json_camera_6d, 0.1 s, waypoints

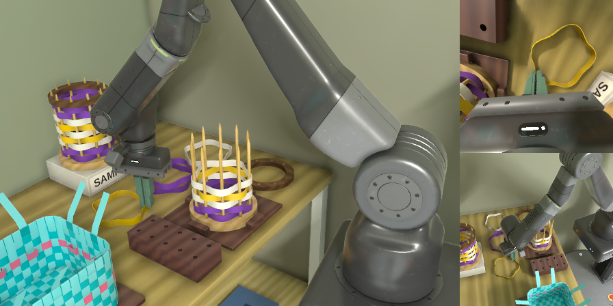R -174 99 1087, 4 88 47, -95 -11 28, 2. Camera 613, -4 -88 -47
{"arm": {"position": [-0.174, 0.099, 1.087], "rotation": [-0.299, 0.462, -0.835, -0.953, -0.108, 0.282], "gripper": 0.002}}

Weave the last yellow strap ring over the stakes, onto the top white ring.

{"arm": {"position": [-0.173, 0.099, 1.087], "rotation": [-0.290, 0.463, -0.837, -0.956, -0.104, 0.274], "gripper": 0.000}}
